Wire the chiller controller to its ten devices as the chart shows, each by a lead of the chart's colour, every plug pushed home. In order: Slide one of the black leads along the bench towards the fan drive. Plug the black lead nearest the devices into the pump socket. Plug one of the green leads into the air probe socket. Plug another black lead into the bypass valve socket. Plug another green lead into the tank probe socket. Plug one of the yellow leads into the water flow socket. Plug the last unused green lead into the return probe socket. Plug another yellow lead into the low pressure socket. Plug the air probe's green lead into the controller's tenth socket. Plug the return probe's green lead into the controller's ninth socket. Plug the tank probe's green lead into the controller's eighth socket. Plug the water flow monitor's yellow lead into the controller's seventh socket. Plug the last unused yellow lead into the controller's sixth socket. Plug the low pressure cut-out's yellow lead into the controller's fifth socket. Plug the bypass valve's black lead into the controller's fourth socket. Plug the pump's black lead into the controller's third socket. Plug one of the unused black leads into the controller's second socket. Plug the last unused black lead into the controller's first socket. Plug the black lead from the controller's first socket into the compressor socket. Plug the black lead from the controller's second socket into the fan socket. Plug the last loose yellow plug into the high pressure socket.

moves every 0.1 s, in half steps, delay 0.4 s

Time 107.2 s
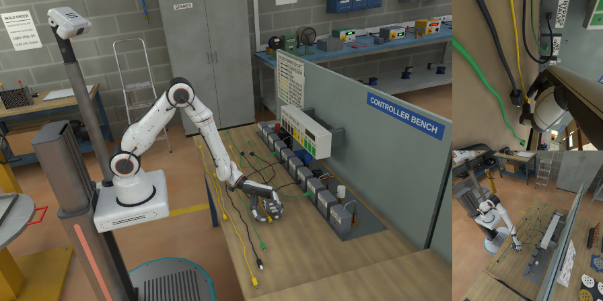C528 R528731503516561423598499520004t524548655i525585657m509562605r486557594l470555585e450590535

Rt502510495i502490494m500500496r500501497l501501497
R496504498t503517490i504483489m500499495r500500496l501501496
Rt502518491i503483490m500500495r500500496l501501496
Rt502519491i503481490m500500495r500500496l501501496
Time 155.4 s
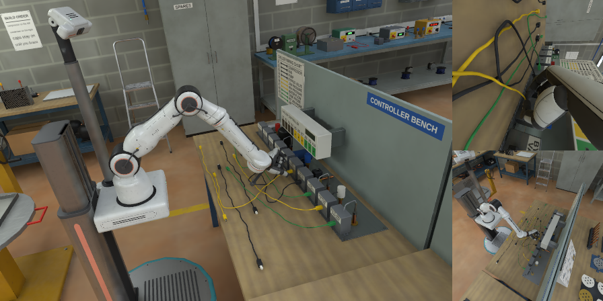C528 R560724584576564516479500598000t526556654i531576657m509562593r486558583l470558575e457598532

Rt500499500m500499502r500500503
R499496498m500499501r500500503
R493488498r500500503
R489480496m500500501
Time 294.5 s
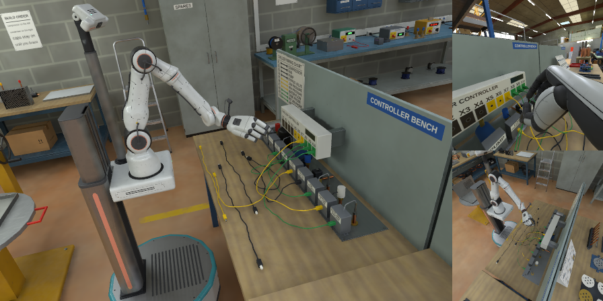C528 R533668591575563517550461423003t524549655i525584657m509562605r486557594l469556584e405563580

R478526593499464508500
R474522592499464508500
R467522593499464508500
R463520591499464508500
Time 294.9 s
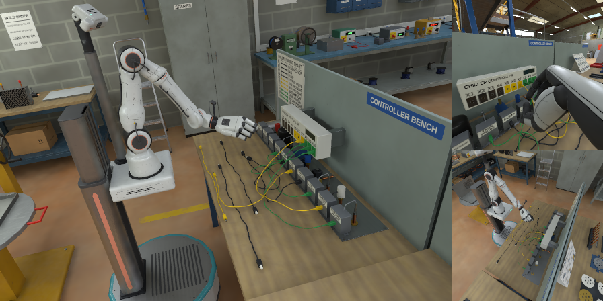C528 R521673608567567533569463437003t524549655i525584657m509562605r486557594l469556584e399562578

R457520588498466507500
R453520586498466507500
R447520586498466507500
R443518581498466507500
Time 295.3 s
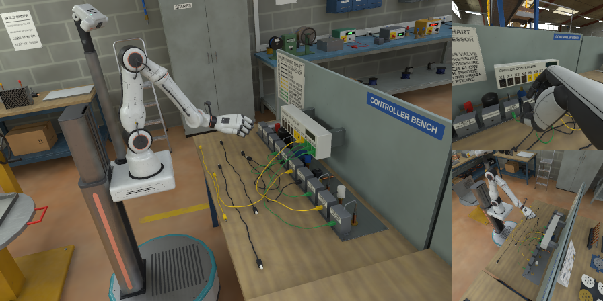C528 R513678629553571547584466457003t524549655i525584657m509562605r486557594l469556584e399562580

R440518577497466508500
R435518575497466508500
R431518573497466508500
R429518567497466508500
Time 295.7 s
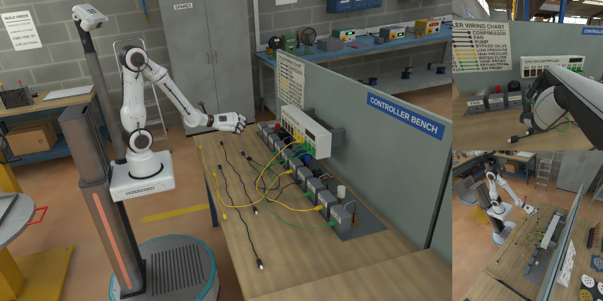C528 R502683648538574556593469479003t524549655i525584657m509562605r486557594l469556584e400562582

R425518563495466507500
R419520560494466505500
R417524554492466507500
R418530545489466509500
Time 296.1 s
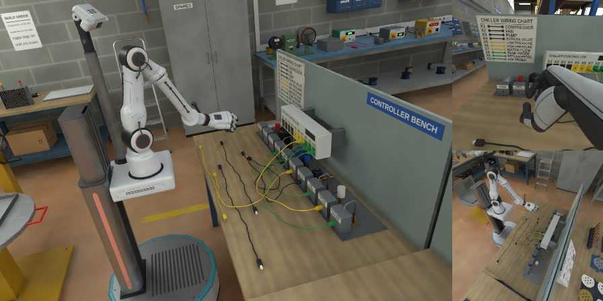C528 R487687664520578560596474502003t524549655i525584657m509562605r486557594l469556584e399562584

R417542533488468511500
R419552520486470512500
R426562506485474513500
R436568497483476514500
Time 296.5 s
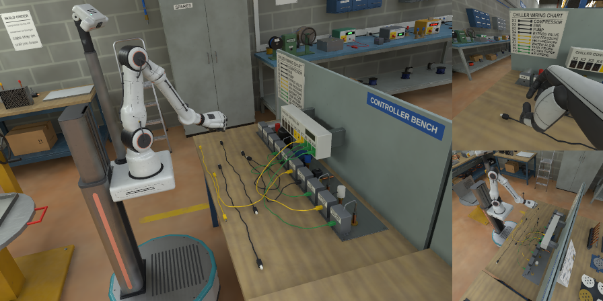C528 R468693676502582557594479527003t524549655i525584657m509562605r486557594l469556584e399563586

R454568503484480512500
R475560514487484509500
R485546513490488506500
R492526507494492505500
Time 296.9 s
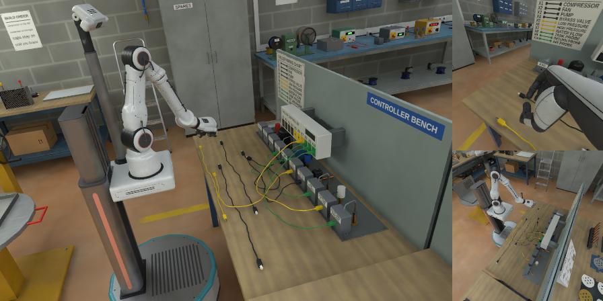C528 R451707678485588545588491546003t524549655i525584657m509562605r486557594l469556584e402564592

R497510503
hold
R500498497
hold
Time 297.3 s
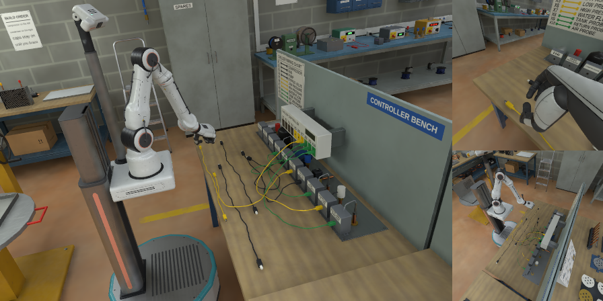C528 R447717680477590536584499555003t524549655i525584657m509562605r486557594l469556584e408568600

Rt501497500i500502500
R497500500500504500500
R497500503502508499500t500498500
R495502504503510500500
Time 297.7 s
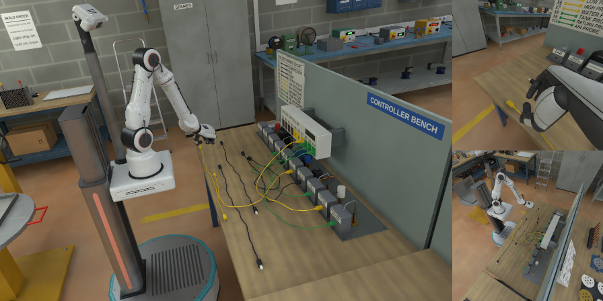C528 R447717680476590536584500555003t524549655i525584657m509562605r486557594l469556584e408568600

R494502502503512500500
R492502507503518500500
R491504508503522500500
R489506509503522500500
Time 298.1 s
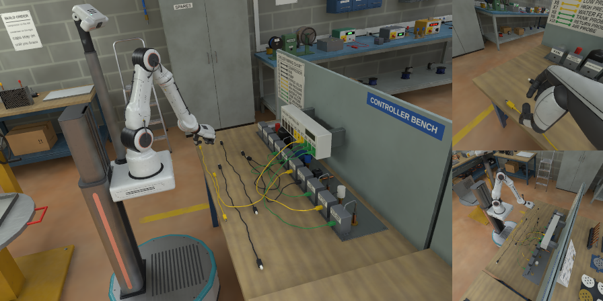C528 R446718681478590538586499551006t524547655i525586657m509562606r486557594l469556584e408569602

R489504509502522499500
R491504511502522499500
R491504511500524497500
R489506512500524497500
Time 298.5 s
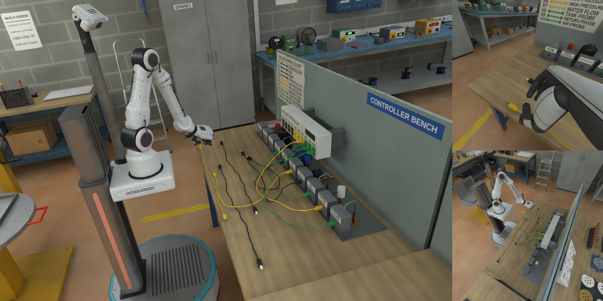C528 R445719684483589543593499537006t524547655i525586657m509562606r486557594l469556584e405569605

R489504512500524497500
R489504512499524498500
R489504512497524500500
R491508514497526500500
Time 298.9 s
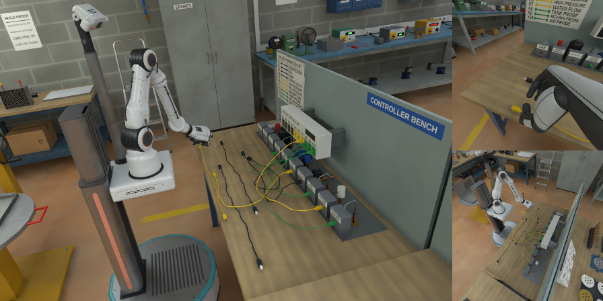C528 R443720686492589546598498521006t524547655i525586657m509562606r486557594l469556584e401570610

R492510512497526500500
R491512511498524501500
R492516509498520501500
R494520505498514501500
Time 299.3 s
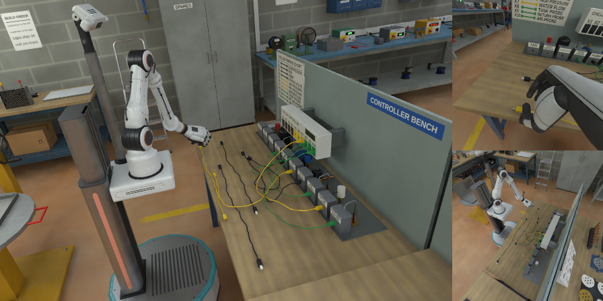C528 R441722689501589545600498502006t524547655i525586657m509562606r486557594l469556584e396572615

R498524501498508501500
R500526500
R502526499
R502522499
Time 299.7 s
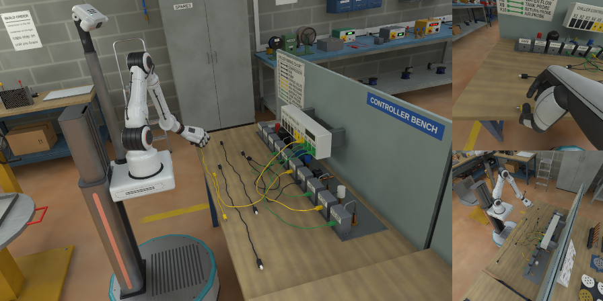C528 R440725691507590544599499487006t524547655i525586657m509562606r486557594l469556584e394576621

R502518499
hold
R499502498
hold
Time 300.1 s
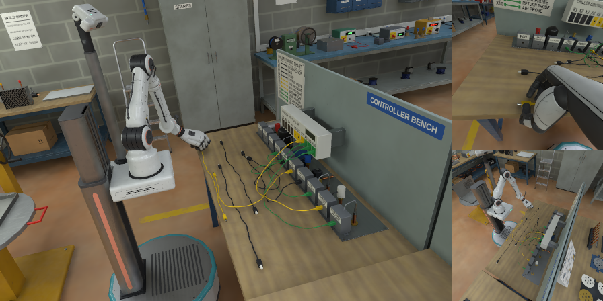C528 R440731692507590543599499485006t524546655i525586657m509562606r486557594l469556584e395580626

hold
hold
R500500497
R500502497
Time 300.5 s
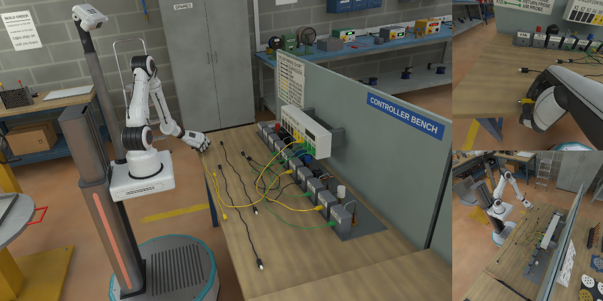C528 R440733692507590543599499485006t524547655i525586657m509562606r486557594l469556584e395581628

R500504497
R500504497t500504500i500497500
Rt500505500i500495500
hold
Rt499499500i499500500
Rt500505497i501494496m500500498r500500498l501500499
Rt501513494i503487493m500499495r500500496l501500496
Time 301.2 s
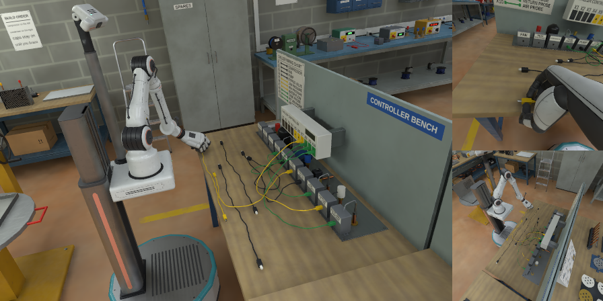C528 R440733692507590543599499485004t525548654i526585657m509562606r486557594l469556584e395581628

Rt502519491i504482490r500500496
Rm500500495r500500496l501501496
R502502499t501518492i502483491m500500495r500500496l501501496
Ri501482491r500500496
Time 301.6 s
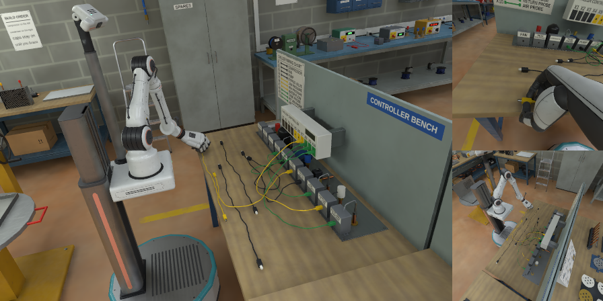C528 R440733692507590543599499485000t525550653i526582655m509562604r486557593l470556584e395581628

Rm500500496r500501496l500501497
Rt501518491m500500496r500501496l500501497
hold
Rm500500496r499501497l500501497
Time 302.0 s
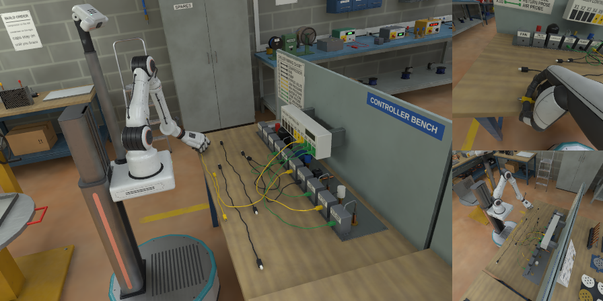C528 R440733692507590543599499485000t526552653i528581655m509561598r486557587l470557578e395581628

R500498497
R500494497t504519490i492484490m500501497r499502498l500501498
R500486497m500502498r500502498
R500472497t506514492i493487492m500502498l500501498
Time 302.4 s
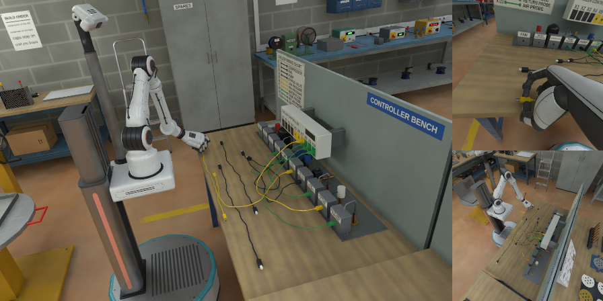C528 R440733692507590543599499485000t525552654i538579656m509561593r486558583l470558575e395581628

R502458496502500499500t505510495i498491495m500502498r500502498
R508444491503502497500t505509496i501494497
R512436484503504495500i501494497
R519424476506506492500
